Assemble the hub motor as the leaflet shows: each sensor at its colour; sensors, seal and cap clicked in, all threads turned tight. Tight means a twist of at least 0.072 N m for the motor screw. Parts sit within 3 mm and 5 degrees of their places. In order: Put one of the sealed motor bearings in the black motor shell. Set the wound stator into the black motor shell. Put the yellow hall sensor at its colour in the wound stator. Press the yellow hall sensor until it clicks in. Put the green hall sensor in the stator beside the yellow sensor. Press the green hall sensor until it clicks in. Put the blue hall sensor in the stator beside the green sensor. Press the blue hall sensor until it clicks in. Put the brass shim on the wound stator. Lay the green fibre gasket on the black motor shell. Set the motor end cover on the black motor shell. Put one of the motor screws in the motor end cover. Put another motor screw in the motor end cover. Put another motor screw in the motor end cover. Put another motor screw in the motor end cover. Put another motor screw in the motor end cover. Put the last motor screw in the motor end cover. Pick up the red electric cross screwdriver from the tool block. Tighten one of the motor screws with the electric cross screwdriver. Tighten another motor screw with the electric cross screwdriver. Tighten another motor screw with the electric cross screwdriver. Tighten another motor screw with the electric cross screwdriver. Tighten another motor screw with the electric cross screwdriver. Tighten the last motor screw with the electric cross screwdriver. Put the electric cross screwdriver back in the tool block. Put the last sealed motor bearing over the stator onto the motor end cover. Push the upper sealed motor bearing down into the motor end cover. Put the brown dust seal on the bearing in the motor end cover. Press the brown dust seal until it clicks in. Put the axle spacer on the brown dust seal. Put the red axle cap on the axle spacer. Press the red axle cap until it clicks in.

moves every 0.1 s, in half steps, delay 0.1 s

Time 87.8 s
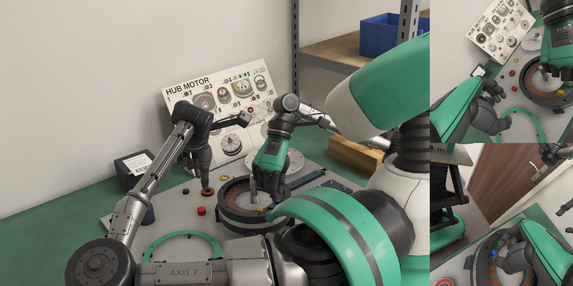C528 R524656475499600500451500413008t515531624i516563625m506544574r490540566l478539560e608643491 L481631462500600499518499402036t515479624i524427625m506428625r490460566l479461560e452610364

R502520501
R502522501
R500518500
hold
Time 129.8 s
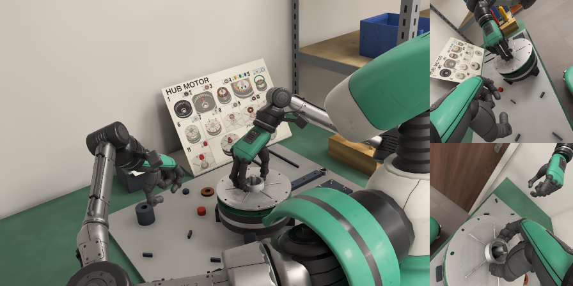C528 R510652482499600501419499442046t515514624i523576625m506575625r490543556l478542551e602641491 L460638452501600500440500420016t517475606i517431608m506456574r490460566l479461560e453614356

R500506500
R500506500
R501504498
R501504498
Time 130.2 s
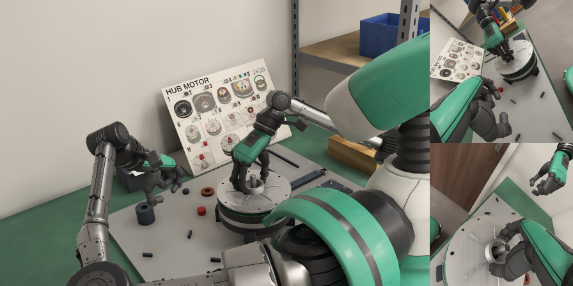C528 R510653482499600501419499442046t515514624i523576625m506575625r490543556l478542551e603642491 L460638452501600500440500420016t517475606i517431608m506456574r490460566l479461560e453614356

R501506498
R500506500
R500504500
R501504498
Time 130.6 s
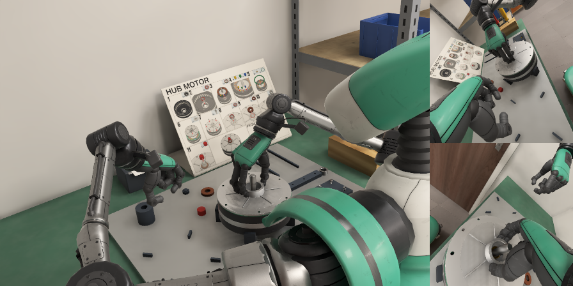C528 R509655482499600501419499442046t515514624i523576625m506575625r490543556l478542551e603643490 L460638452501600500440500420016t517475606i517431608m506456574r490460566l479461560e453614356

R501508498
R500496500
hold
hold
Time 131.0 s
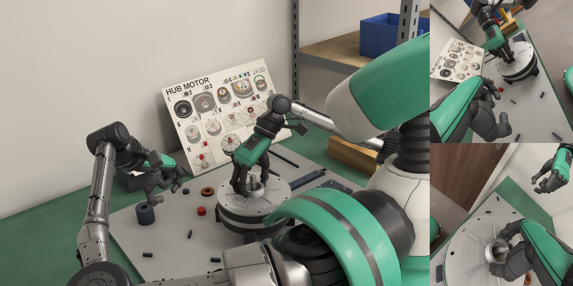C528 R509655482499600501419500442046t515514624i523576625m506575625r490543556l478542551e603642490 L460638452501600500440500420016t517475606i517431608m506456574r490460566l479461560e453614356

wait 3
R501498498t501521496i499489498m500488496
Rt500506500i500497500m500497500
R501496498t500499500i500501500m500501500
R503492500t500499500i500502500
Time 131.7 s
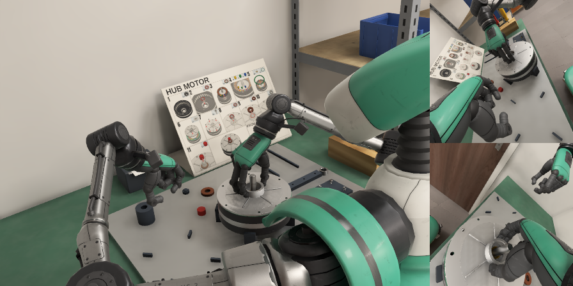C528 R510655482499600501419499442050t515512625i524577625m506577626r490543556l478542551e603642490 L460638452501600500440500420016t517475606i517431608m506456574r490460566l479461560e453614356

R503480500t500499500i500502500m500502500
R500464500t500498500i500502500m500502500
R500450500t500495500i500506500m500506500r500499502l500499501
R500446500i500507500m500508500r500497503l500498504
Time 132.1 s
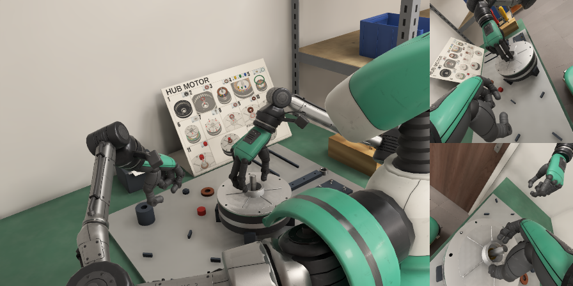C528 R510647482499600501419500442058t515509625i524582625m506581626r490542557l478541551e601640491 L460638452501600500440500420016t517475606i517431608m506456574r490460566l479461560e453614356

R500454500t500498500i500505500m500506500r500498506l501497504
R500468500r500499505l501499505
R500484500
Rr500500502l500500503
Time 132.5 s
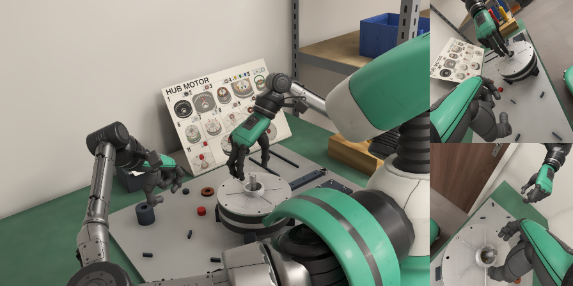C528 R510641482499600501419499442062t515508625i524585625m506585626r490541563l478540557e599636492 L460638452501600500440500420016t517475606i517431608m506456574r490460566l479461560e453614356

Rr500500502
Rr500500502l500500502
R503496500t500503500i500497500m500497500r500500502
R509486502502502501500t500508500i500492500m500491500r500500502l501500501
R518476510502506501500t500512500i500488500m500488500
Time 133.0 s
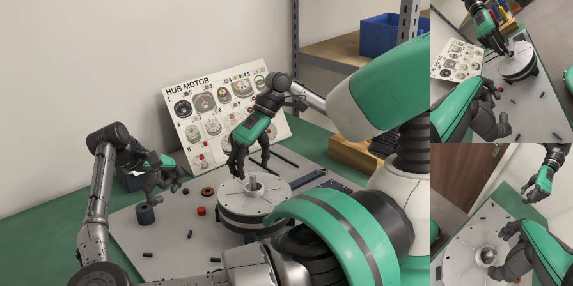C528 R511639482498600502418499443052t515512625i524580625m506580626r490540566l479539559e600636493 L460638452501600500440500420016t517475606i517431608m506456574r490460566l479461560e453614356

R543482523500520500500t500511500i500488500m500487500
R566496536498536499500t500510500i500488500m500487500
R579516542497552500500t500510500i500495500m500494500
R581528543499562502500t500509500i500495500m500494500
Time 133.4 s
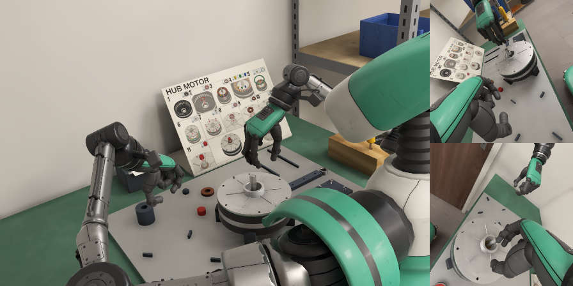C528 R525640490498600501405498470027t515525625i524568625m506567626r490540566l479539559e614638494 L460638452501600500440501420016t517475606i517431608m506456574r490460566l479461560e453614356

R576536539500564500500t500504500i500496500
R569542536500564500500t500502499i500498500m500497499
R565550535499564502500t500510498i499494499m500495498r500500498l500500499
R565556535499564502500t500501500i500499500m500500499r500499500l500499500
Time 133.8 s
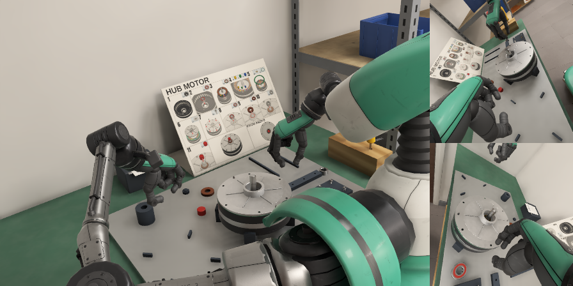C528 R538648497497600501401497512018t515531624i523564625m506563625r490540566l479539559e637641489 L460638452501600500440501420016t517475606i517431608m506456574r490460566l479461560e453614356

R561566532500562500500m500501500l500500501
R554574529500556500500r500500501l500500501
R538572520502538501500m500501501
R524564512500518500500
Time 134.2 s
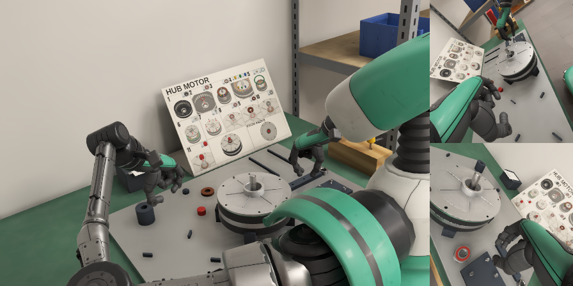C528 R550665504497600502413496550019t515530624i524563625m506564625r490540566l479539560e653641482 L460638452501600500440501420016t517475606i517431608m506456574r490460566l479461560e453614356

R512550505501506498500
R506534502
R500516500500500500500
R500504500
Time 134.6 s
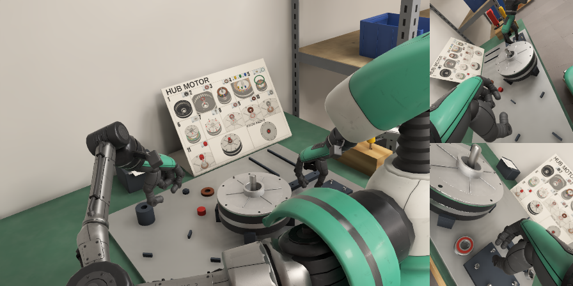C528 R551671504497600502414497551019t515530624i524563625m506564626r490540566l479539560e656642480 L460638452501600500440500420016t517475606i517431608m506456574r490460566l479461560e453614356

hold
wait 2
R496502502
R493506502
R493508502
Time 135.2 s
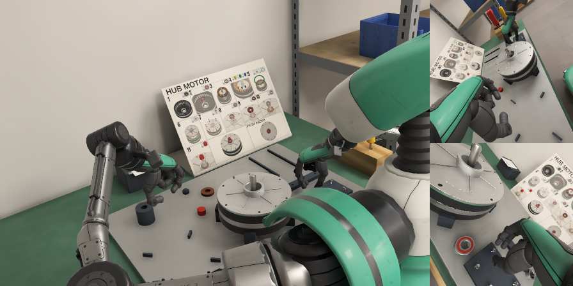C528 R550672504497600502414497551019t515530624i524563625m506564626r490540566l479539560e655642480 L460638452501600500440500420016t517475606i517431608m506456574r490460566l479461560e453614356

R497510500
R500510500
R500512500
R500510500
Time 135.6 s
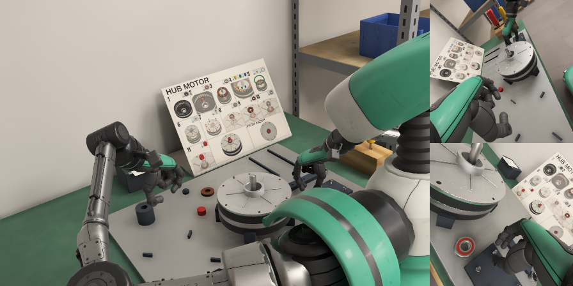C528 R550674505497600502414497551019t515530624i524563625m506564626r490540566l479539560e655643479 L460638452501600500440500420016t517475606i517431608m506456574r490460566l479461560e453614356

R500510500
R500508500
R501506498
hold
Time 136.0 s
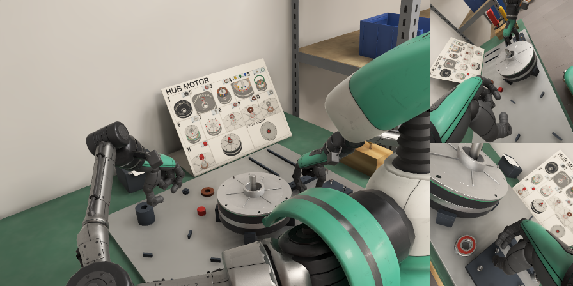C528 R549676505497600502414497551019t515530624i524563625m506564626r490540566l479539560e655644479 L460638452501600500440500420016t517475606i517431608m506456574r490460566l479461560e453614356

R500502500
R500504500
R500506500
R500500500
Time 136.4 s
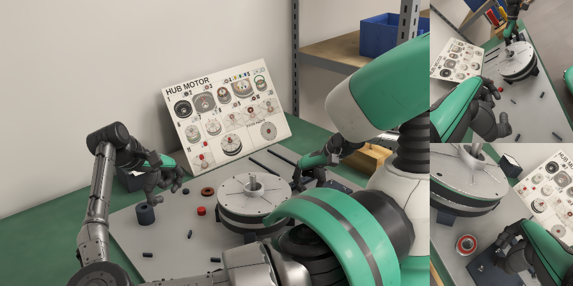C528 R550676505497600502414496551019t515530624i524563625m506564626r490540566l479539560e655644479 L460638452501600500440500420016t517475606i517431608m506456574r490460566l479461560e453614356

hold
hold
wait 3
R500498500499502502500t500503500i500498500m500497500
Rt500505500i500495500m500495500
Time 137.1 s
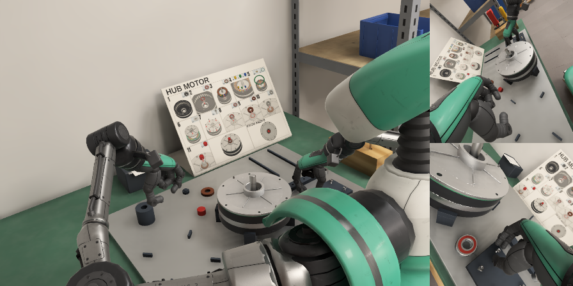C528 R549676505497600502414497551019t515530624i524563625m506564626r490540566l479539560e655644479 L460638452501600500440500420016t517475606i517431608m506456574r490460566l479461560e453614356

R501498498t500505500i500495500m500494500
Rt500505500i500494500m500494500
Rt500505500i500494500m500494500
Rt500505500i500494500m500494500
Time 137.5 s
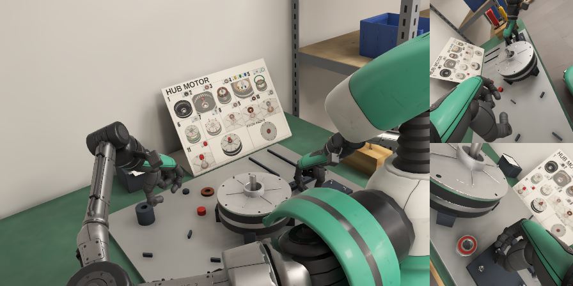C528 R550676504497600502415496552006t515536625i524557626m506557626r490540566l479539560e655644479 L460638452501600500440500420016t517475606i517431608m506456574r490460566l479461560e453614356

R500500500t500505500i500494500m500495500
R500502500t500503499i500498499m500498499l500500499
R500504500i499499498r500500498l500500498
Ri499499498
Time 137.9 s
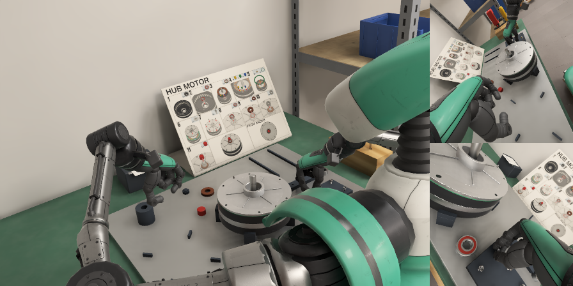C528 R550676504497600502415496552000t515538625i524552626m506553626r490540566l478539560e655644479 L460638452501600500440500420016t517475606i517431608m506456574r490460566l479461560e453614356

R500504500r500500497l501501498
Rr500501498
hold
hold
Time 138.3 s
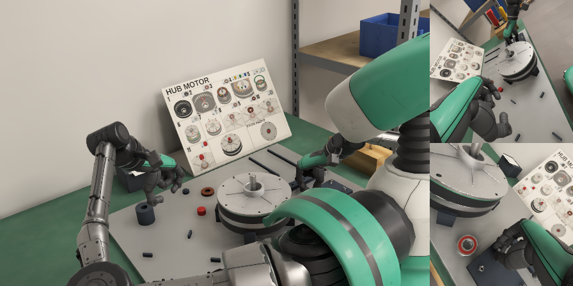C528 R550676504497600502415496552001t515538624i524554625m506553625r490541563l479540557e655644479 L460638452501600500440500420016t517475606i517431608m506456574r490460566l479461560e453614356

R500484500
R497462497
R486434491
R473418483500502500500
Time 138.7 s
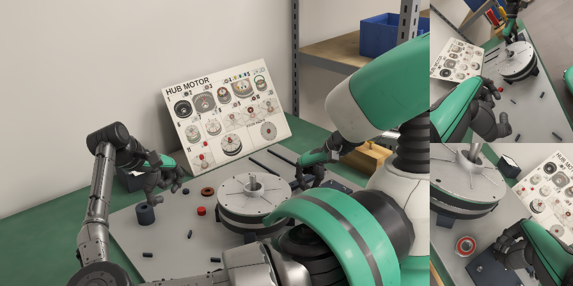C528 R549671504497600501415497552001t515538624i524554625m506553625r490541563l479540557e653643481 L460638452501600500440500420016t517475606i517431608m506456574r490460566l479461560e453614356

R453410472500504500500
R438414462500504500500
R427420456500506500500
R420428452500506500500
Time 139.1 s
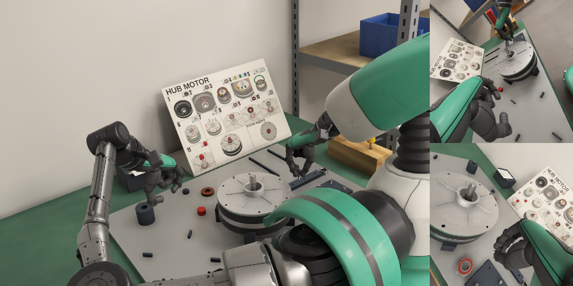C528 R538653498497600502416496554001t515538624i524554625m506553625r490541563l479540557e633645489 L460638452501600500440500420016t517475606i517431608m506456574r490460566l479461560e453614356

R417436450500506500500
R414444447500506500500
R411452445500506500500
R408462442502506501500
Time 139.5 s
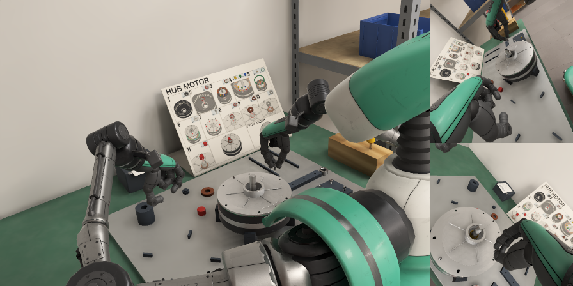C528 R520640487497600502419497558001t515538624i524554625m506553625r490541563l479540557e606640492 L460638452501600500440500420016t517475606i517431608m506456574r490460566l479461560e453614356

R406478441502506501500
R408494442500506500500e407472478
R420518450499504502500e437470485
R436540461500502503500e468472495
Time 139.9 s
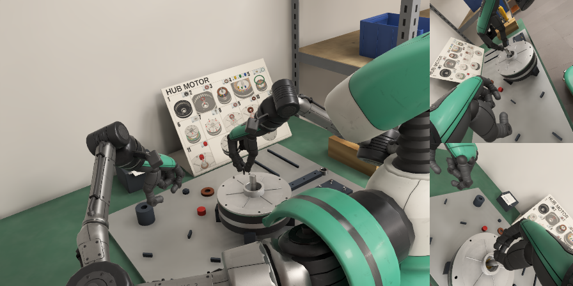C528 R500636474498600502421497561001t515538624i524554625m506553625r490541563l479540557e586634488 L460638452501600500440500420016t517475606i517431608m506456574r490460566l479461560e453614356

R459554477e493478505
R479558488e510484510
R493548496e514496509
R498530499499500502500e510504503
